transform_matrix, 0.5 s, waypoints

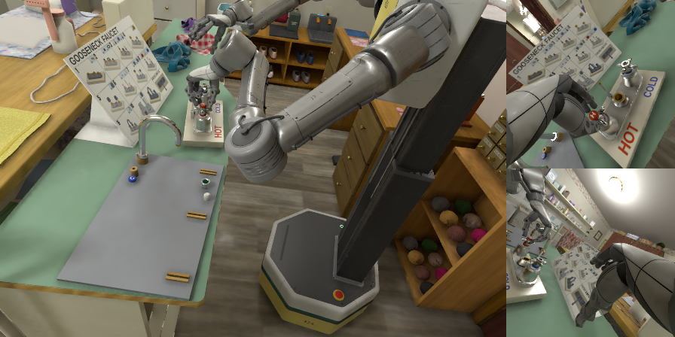R 698 -210 1031, 27 55 -79, 35 70 62, 104, tips 9 -10 133, 25 112 135, 6 113 135, -11 113 131. L 578 114 975, 0 0 -100, -98 21 0, 26, tips 15 -29 135, 26 -71 135, 6 -72 136, -11 -43 71. Base. Camera 266 935 1479, 11 -75 -66, -96 -25 12
right matrix: -0.895 0.352 0.273 0.698 0.445 0.705 0.553 -0.210 0.002 0.616 -0.787 1.031; gripper: 0.104; thumb: 0.009 -0.010 0.133; index: 0.025 0.112 0.135; middle: 0.006 0.113 0.135; ring: -0.011 0.113 0.131
left matrix: -0.205 -0.979 0.000 0.578 -0.979 0.205 0.002 0.114 -0.002 0.000 -1.000 0.975; gripper: 0.026; thumb: 0.015 -0.029 0.135; index: 0.026 -0.071 0.135; middle: 0.006 -0.072 0.136; ring: -0.011 -0.043 0.071
base: 0.000 0.000 0.000

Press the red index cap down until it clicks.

right matrix: -0.895 0.352 0.273 0.698 0.445 0.705 0.552 -0.210 0.002 0.616 -0.788 1.031; middle: 0.007 0.113 0.135
left matrix: -0.205 -0.979 0.001 0.578 -0.979 0.205 0.002 0.114 -0.002 0.000 -1.000 0.987; middle: 0.006 -0.072 0.135
